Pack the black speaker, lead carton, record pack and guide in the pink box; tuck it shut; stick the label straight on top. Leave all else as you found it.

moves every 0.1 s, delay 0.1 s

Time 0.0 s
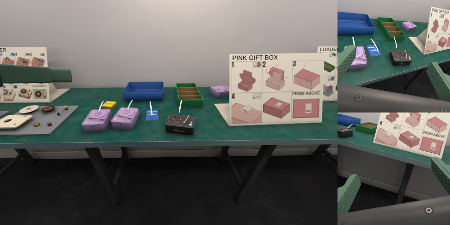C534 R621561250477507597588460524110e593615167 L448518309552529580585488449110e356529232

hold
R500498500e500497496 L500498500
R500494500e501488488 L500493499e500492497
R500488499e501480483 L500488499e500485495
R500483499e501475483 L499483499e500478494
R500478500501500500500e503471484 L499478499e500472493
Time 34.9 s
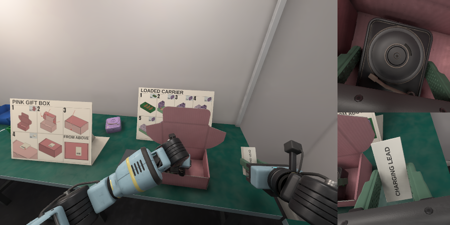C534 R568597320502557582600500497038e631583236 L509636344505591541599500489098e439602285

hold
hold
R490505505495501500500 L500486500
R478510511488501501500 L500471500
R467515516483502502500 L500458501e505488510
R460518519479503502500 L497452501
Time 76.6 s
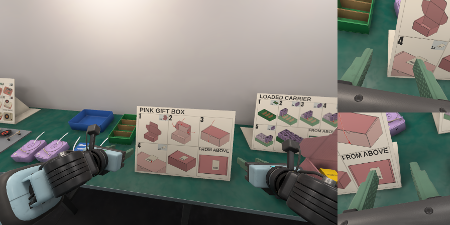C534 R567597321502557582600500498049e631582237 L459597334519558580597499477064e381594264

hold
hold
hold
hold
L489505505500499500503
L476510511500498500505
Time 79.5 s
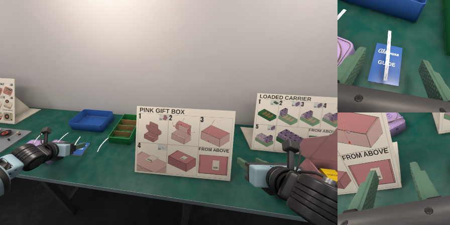C534 R567597321502558582600500498049e631582237 L383627369504557582600500495083e364577250

hold
hold
L498512509500500500496
L497523518
L498527517500500500496
L498523510500499500496
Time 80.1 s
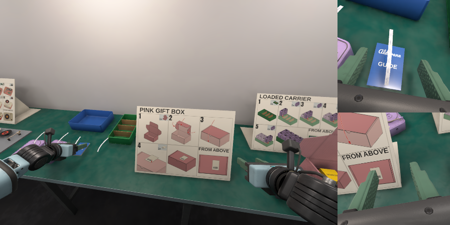C534 R567597321502558582600500498049e631582237 L383632373505558582600500494079e367580254

L499514503
L499504500
hold
hold
L500502500
L500504500
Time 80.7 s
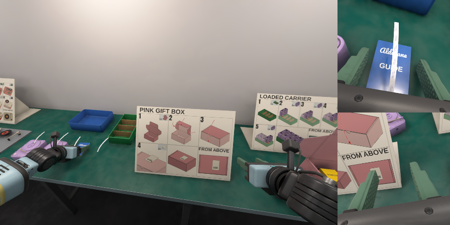C534 R567597321502558582600500498049e631582237 L382639375504558582600500495075e371584257

L500505500
L500506500
L500500500
hold
hold
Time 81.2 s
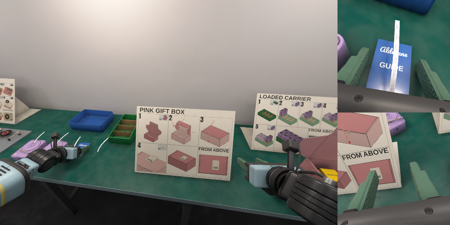C534 R567597321502558582600500498049e631582237 L382639375504557582600499495075e371584257

hold
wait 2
L500500500500500500496
hold
L500500500500500500496
hold
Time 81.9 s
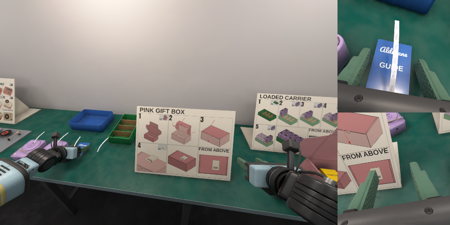C534 R567597321502558582600500498049e631582237 L382639375504558582600500495066e371584257

L500500500500500500496
hold
L500500500500500500496
hold
L500500500500500500496
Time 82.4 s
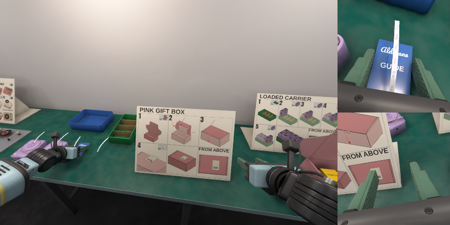C534 R567597321502558582600500498049e631582237 L382639375504558582600500495058e371584257

hold
L500500500500500500496
hold
L500500500500500500506
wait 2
L500486500
L502472499
L509463495500501500500
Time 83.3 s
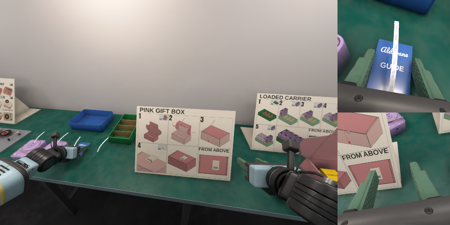C534 R567597321502558582600500498049e631582237 L382637375504557582600500495057e370583256

L520461490500502500500
L534468483500503500500
L546478477500503500500
L551482474500503500500
L552482474500504500500
